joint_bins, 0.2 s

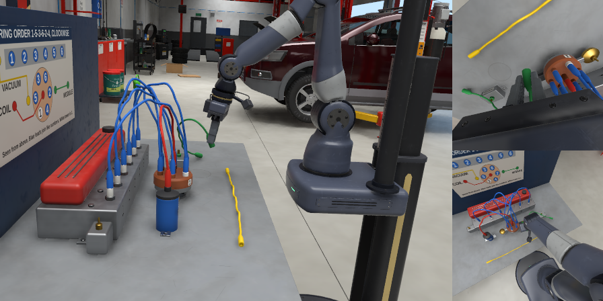R joints 0 16 112 -3 41 13, 422 -9 980, 19 -4 -98, 19 98 0, 16. Torso joints 518. Base. Camera 456 1227 1293, -6 -96 -27, -100 5 6

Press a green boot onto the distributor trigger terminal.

140 132 132 146 96 72 1 128 128 128 128
